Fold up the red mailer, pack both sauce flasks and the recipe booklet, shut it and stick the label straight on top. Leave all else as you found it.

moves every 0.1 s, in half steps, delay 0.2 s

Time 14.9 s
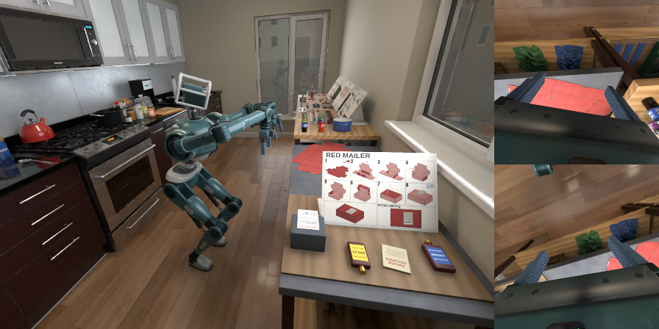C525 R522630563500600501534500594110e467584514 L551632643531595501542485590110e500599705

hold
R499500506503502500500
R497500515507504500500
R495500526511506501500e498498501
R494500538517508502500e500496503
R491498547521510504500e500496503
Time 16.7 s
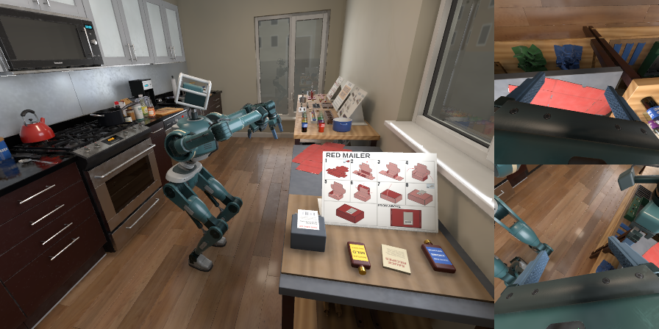C525 R510614612489566574586469540110e467583515 L551632643531595501542485590110e500599705

R512416561549550576500e501498502
R523420550546552583500e501500502
R538430536544552590500e500498503
R548444523544552597500e500496503
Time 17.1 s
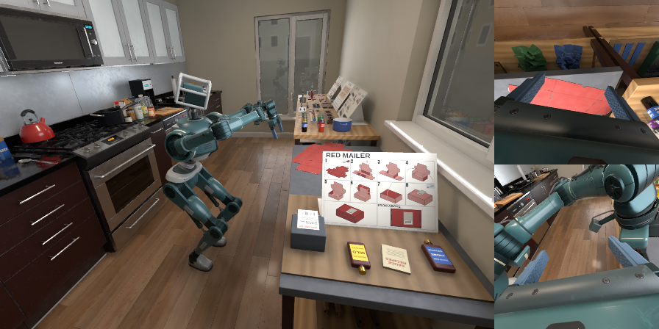C525 R510597627496532595600510501110e467581516 L551631643531595501542485590110e500599705

R557462512543552601500e500496503
R561486501541552605500e501498504
R564510491537552608500
R562534482537554613500
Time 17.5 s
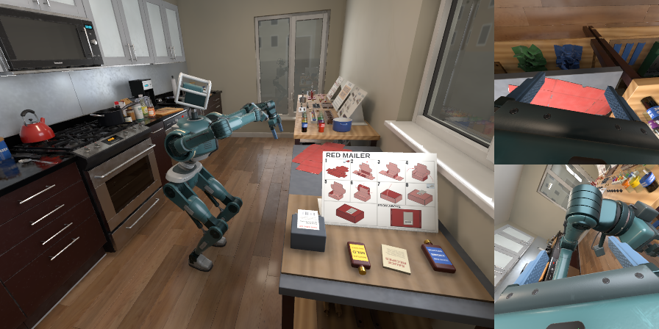C525 R520585633522506597564574481110e467580517 L551631643531595501542485590110e500599705

R556554474538558618500
R548570471538562618500
R536576472535564612500e509504515
R525572473534562600500e511504521
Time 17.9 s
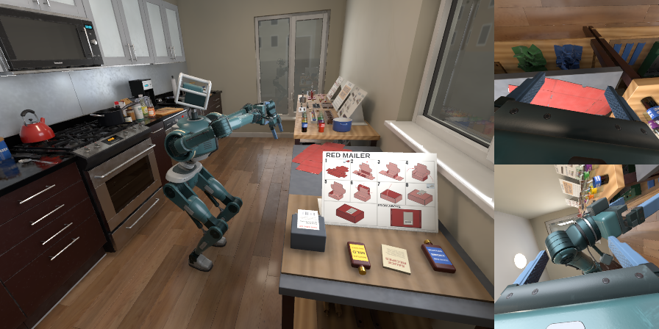C525 R533592629553513584481598497110e467580519 L551632643531595501542485590110e500599705

R516566475534562590500e513508523
R509562475532564581500e511506524
R497558477530564575500
R487554477527564568500
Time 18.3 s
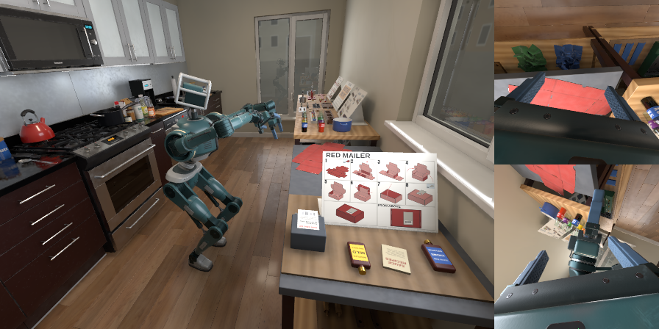C525 R538607623567541562428556541110e469581522 L551632643531595501542485590110e500599705

R479552476523564563500
R470552478521564560500
R463548478518564557500e510510523
R459542476513562550500e511514521
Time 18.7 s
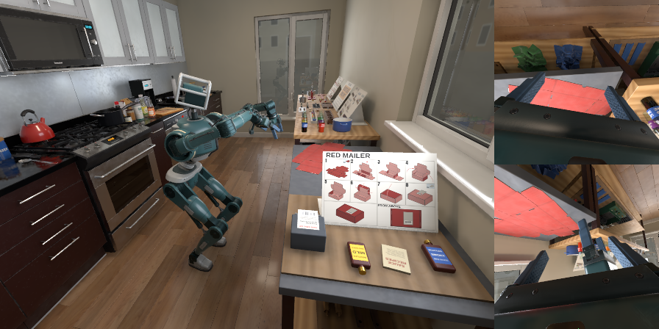C525 R536619618564565540442508581110e472582528 L551632643531595501542485590110e500599705

R457536477510558545500e509510521
R454530480506554541500e507506520
R453526481502552536500e507508520
R453520481500550533500e506506518
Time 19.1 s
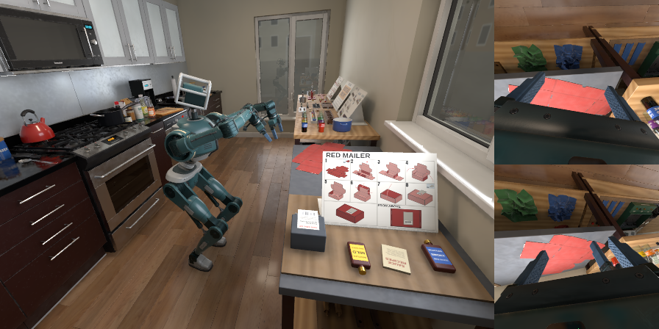C525 R527628613550584521485484598110e474585532 L551632643531595501542485590110e500599705

R455518481498546530500e505506516
R458512482497540525500e504506515
R461508485496536521500e504506515
R465506487493532518500e503504513
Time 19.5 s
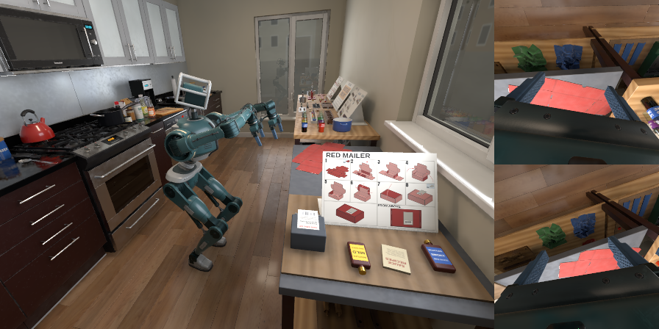C525 R517632609533594506526485595110e475586536 L551632643531595501542485590110e500599705

R470504488494526515500e504504512
R474502490494522512500e503504510
R480500493495518509500e502502509
R485500494495514506500e501502504
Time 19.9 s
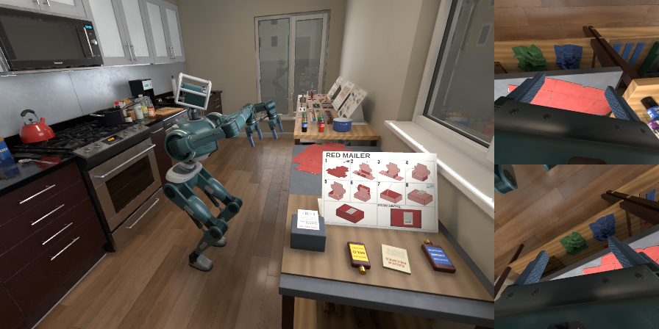C525 R510634606520598495549494587110e476587538 L551631643531595501542485590110e500599705

R491500495498508504500
R495502496500504503500
hold
R500500500
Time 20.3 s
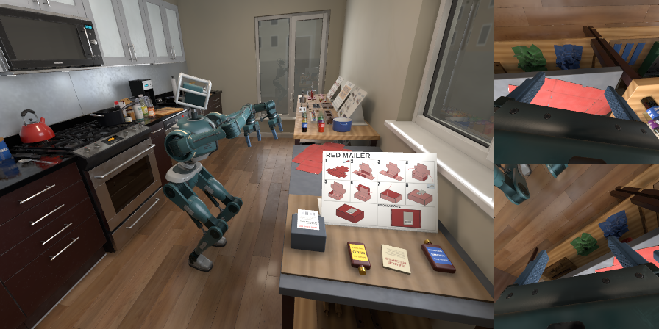C525 R506634605515598490559499581110e476587539 L551631643531595501542485590110e500599705

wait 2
B501500500
B508501500
B520503501
B533505501
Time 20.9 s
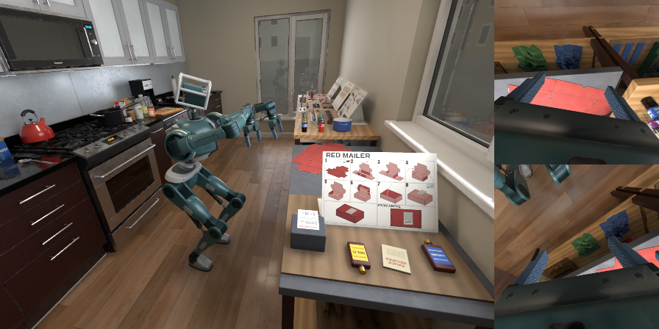C525 R506634605514599490559500581110e476588539 L551632643531595501542485590110e500599705

B544506501
B553507501
B559508502
B563509502
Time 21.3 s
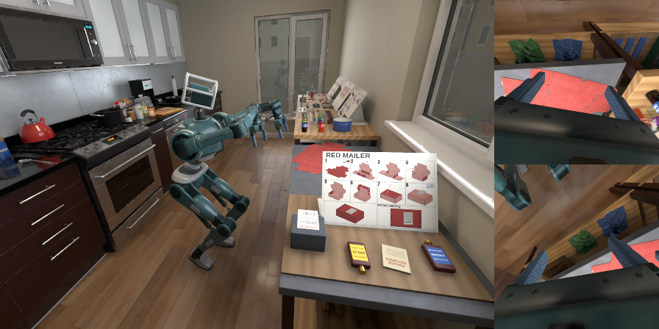C525 R518634602514598490559500581110e488588537 L563631641531595501542485590110e512599703

B564510502
B563509502
B560509502
B555508501
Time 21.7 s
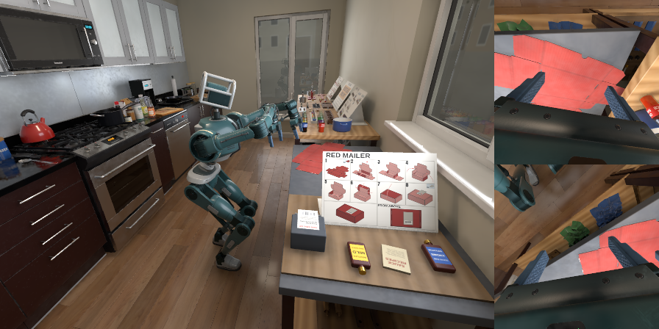C525 R544634598514599490558500581110e515588532 L589632636531595502541485590110e537599698

B546507501
B535505501
B523503501
L497498500 B512501500
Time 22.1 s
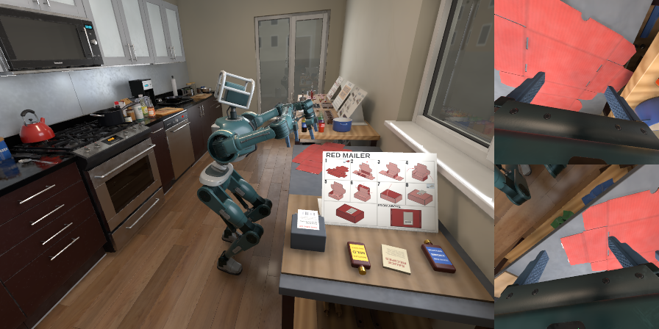C525 R568634593514599490558500581110e539588528 L613632633530595502541485590110e561599694

hold
hold
hold
hold
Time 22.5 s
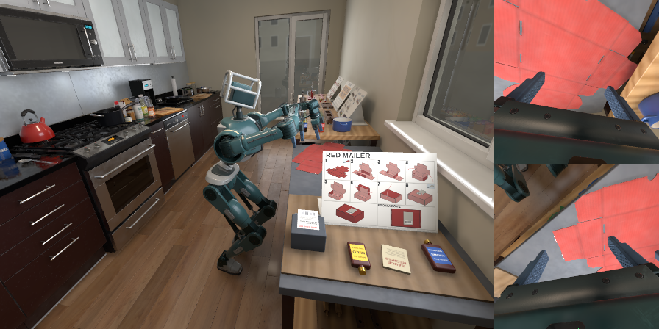C525 R575634592514599490558500581110e545588527 L619632631531595502541485590110e567599693

hold
hold
R497510500502500503485 L530510510503502498485
R494520499504500505470 L560518519508506497470
R496524498505500506500 L574524524509508495500
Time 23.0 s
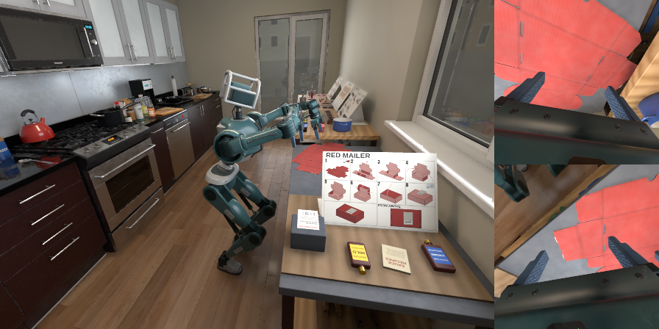C525 R574634592514599490558500581110e545588527 L619632631531595502541485590110e567599693

R494522499505500506467 L573522522509508495471
R493522500505500506500 L573522522509508495500
R494524499502500506470 L573522522511506494474
R493524498502500506500 L574522524511506494500
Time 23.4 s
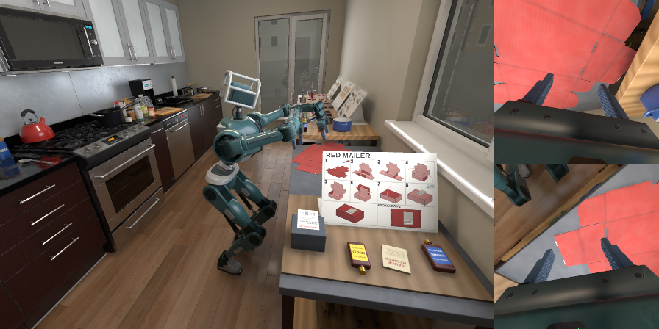C525 R573638592510599493558499581081e546591525 L633636636534594506545479587077e570601690

R494522499505500506474 L573522522508508494477
R494522499505500506500 L573522522508508494500e518498471
R494522499505500506477 L573522522509508495479e518502468
R494522499505500506500 L571520521509508495500e520508464
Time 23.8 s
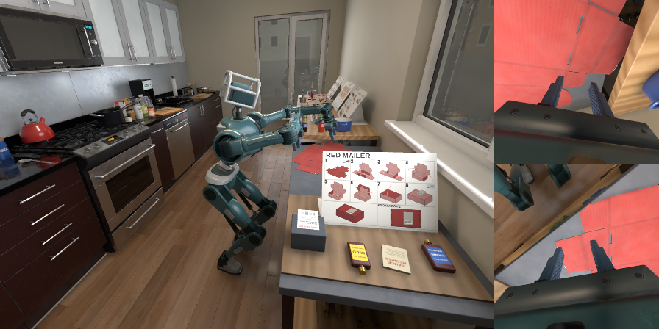C525 R572643592505600496558500581045e547595523 L648640641537592510548471583042e574602684

R496524498505500506481 L571524521508506494482e521510461
R494526499504500505500 L570524522510506493500e520506457
R493526498504500505487 L569526520509506495487e521510449
R496538498504500505500 L555538516506506495500
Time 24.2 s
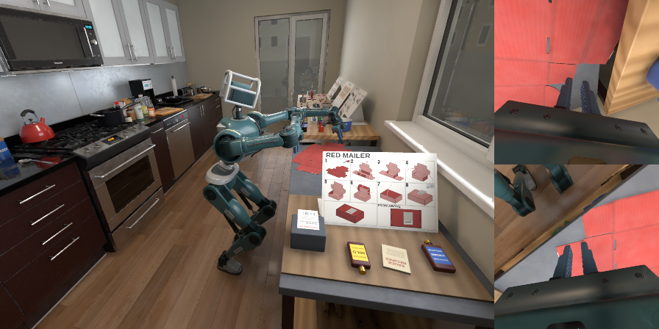C525 R571648592501600500558500581013e547599521 L664645646541590514551464578013e578603676

R499554498 L541556511505504496500
R498568501501500502500 L522568506
R500570500 L508570501
R500556500 L500556500
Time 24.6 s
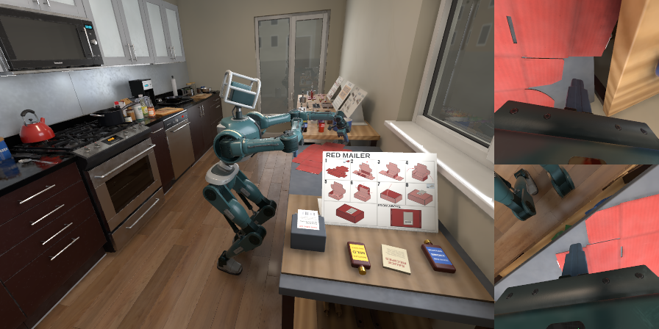C525 R570656591498600502558500581000e547604520 L676653650544588518553458574000e582607667

R500538500 L499538498
R500520500 L499518498
hold
hold
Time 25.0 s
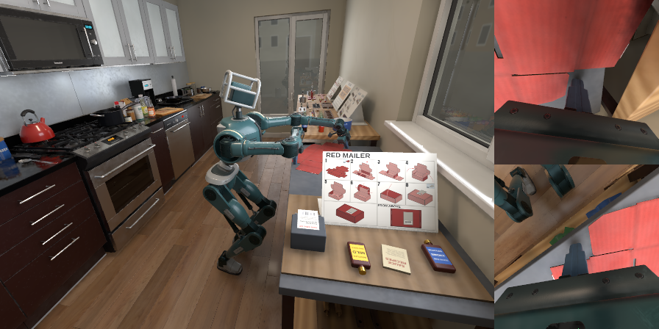C525 R569668591497600502558500581000e548611519 L677664650545588518553458574000e583613666

R514504502e502496506 L490506503501502502500
R524502499e502494506 L480504503
R525502486 L472502499498498504500
R510502470500496500500 L470502490496494508500
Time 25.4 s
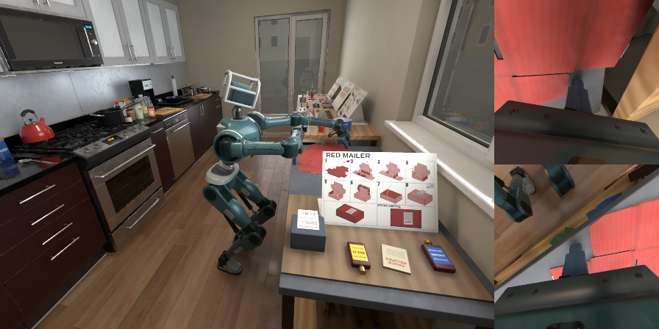C525 R570668592497600502558500581000e548611520 L677664650546587518553457573000e582613667

R498502448500492500500 L467502480496490511500
R490502437500490500500 L464502472494488512500
R485502425500488500500 L457502467493484513500
R486502420497488500500 L453502465492484516500
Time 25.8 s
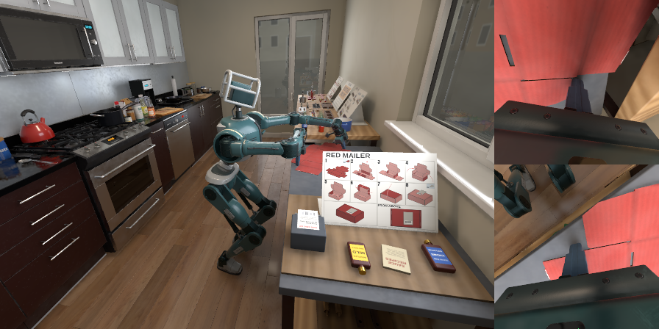C525 R572668586497600502556500583000e547610515 L671665648541589518552461576000e581612671

R487502414497486500500 L451502459492484516500
R486502413498486501500e464494427 L450502458491484515500e503500498
R484502414498486501500e459492431 L448502459491482515500e502494499
R485502415498486501500 L449502461491482515500e500494497
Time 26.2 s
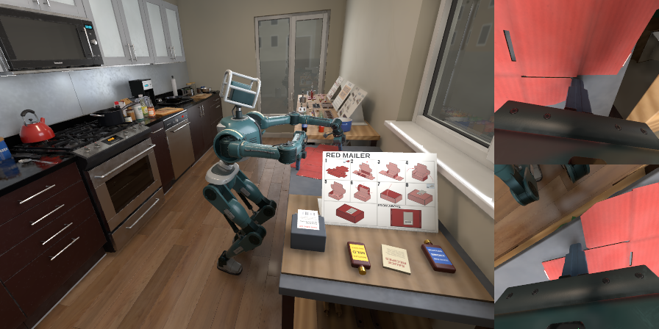C525 R569669570497600502548500588000e541611500 L661665641530594517546470583000e581611670

R488502416500486500500 L450502458489484516500e502500499
R488502413500486500500 L447502457489484516500e500504500
R487502414497486500500 L445502459488484514500e501502504
R487502414497486500500 L445502459488484514500e499500506
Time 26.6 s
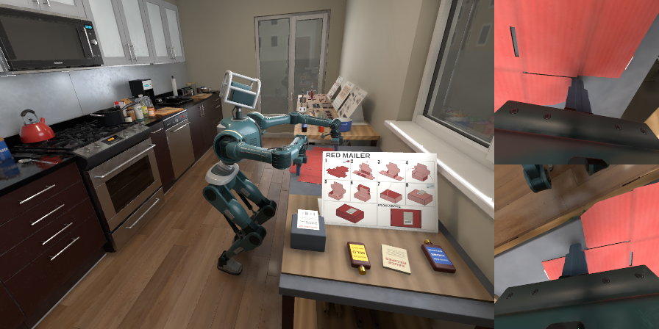C525 R566669552497600502538500592000e532610486 L650666632518598513538481591000e581611670

R489502417498486501500 L447502457488484514500
R490502422498486501500 L448502459488486514500
R492502433497488500500 L455502464489488511500
R493502445499490498500 L462500471492490509500
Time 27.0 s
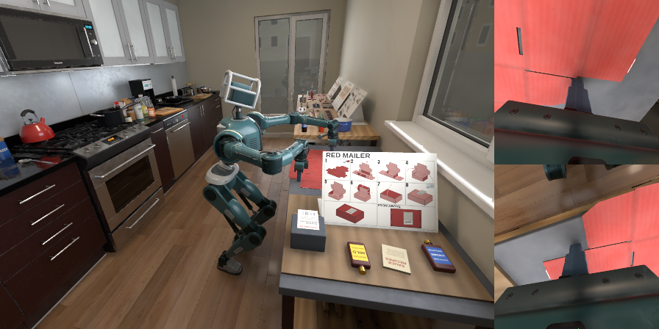C525 R563669534497600501528500596000e520609474 L639666623507600506528492596000e581611671

R496502468 L479500483
hold
R502502499498500501500
L500500500
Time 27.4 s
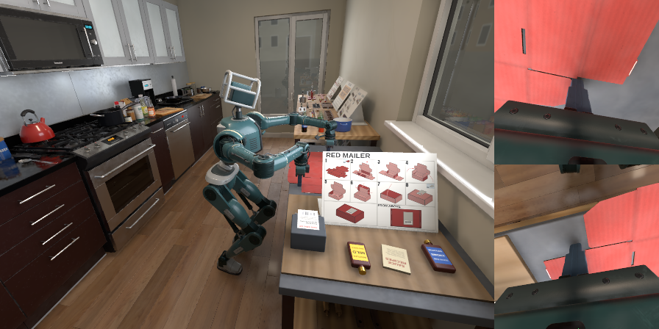C525 R561669523497600501521499598000e512610468 L631666617500600500522500598000e581612672

L500498500
L503482508
L501468514500502500500
R497500502 L467474520
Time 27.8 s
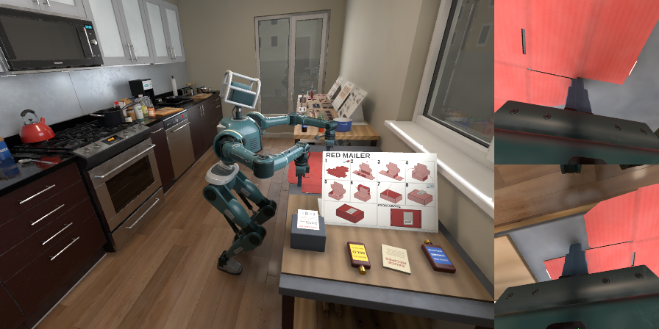C525 R561669523497600501521500598000e512610468 L631666617500600500522500598000e581612672

R492500503499502498500 L430488524
R486500505 L407496526e464498571
R486500505500500497500 L400500527e457496566
R488500507 L398502525500500500500e456496564
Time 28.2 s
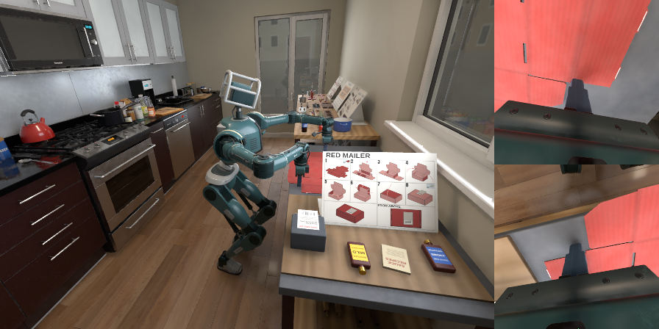C525 R561669523497600500522500598000e512610468 L624662621500600500523500597000e577611679

R488500507499502498500 L398502525
R486500505499502498500 L398502525
R488500504 L400504524
R490500503 L416510519
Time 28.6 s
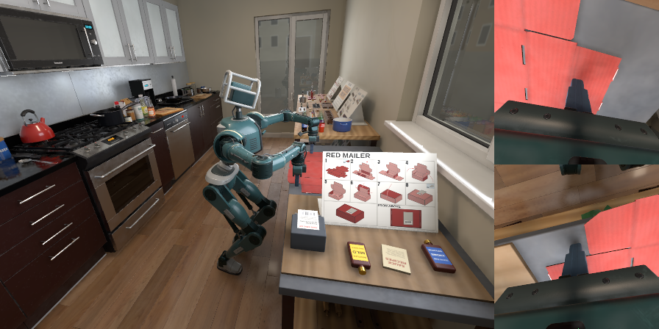C525 R558669525499600500522500598000e511610467 L602662626501600500523500597000e568610693

R492502503 L438516515
R496504501500500497500 L468522507
R498506501 L490526503
L498518501
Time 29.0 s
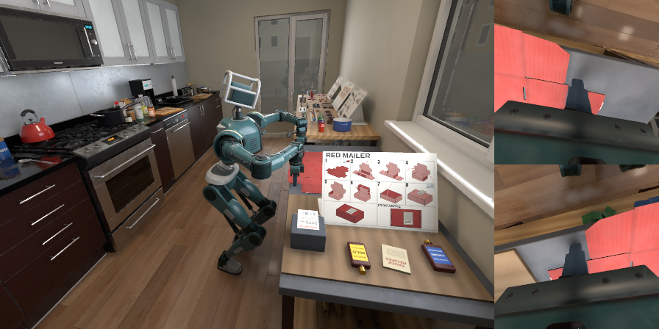C525 R556669525499600500522500597000e510610467 L584664630500600500523500597000e560611701

hold
hold
L500506500
L500510500
L500512500
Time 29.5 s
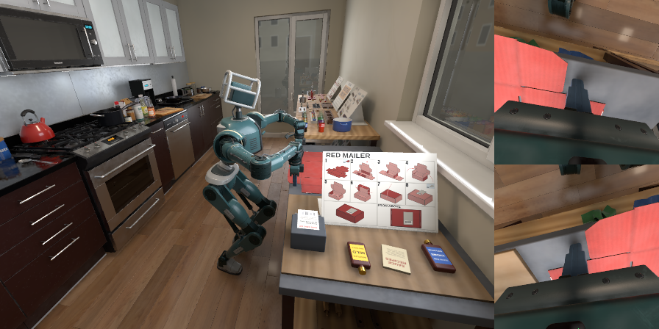C525 R556669525501600500522500597000e509610467 L583667631500600500523500597000e560612701

hold
hold
R499504508 L492506493
R501502514 L486500488500498500500
R502502519501498502500 L485498484
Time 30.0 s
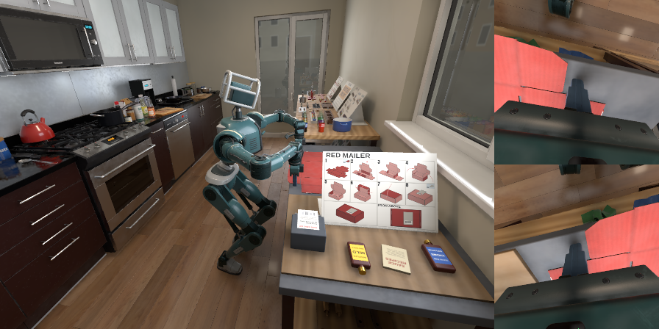C525 R556669525501600500522500597000e509610467 L583667631500600500522500597000e560612702

R502502516 L491498485
R503500513 L497498487
R504496512 L499494488
R504484512 L499484488
